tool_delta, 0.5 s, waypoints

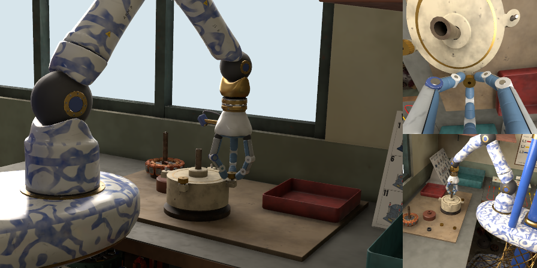R 83 352 1378, 0 100 0, 92 0 40, 22, tips 0 -19 147, 16 9 147, -17 10 147. Base. Camera 473, 1 19 98, 100 -3 0

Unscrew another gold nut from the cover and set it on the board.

R499501500500500391482t500514493i482490489m516491491 B500500500
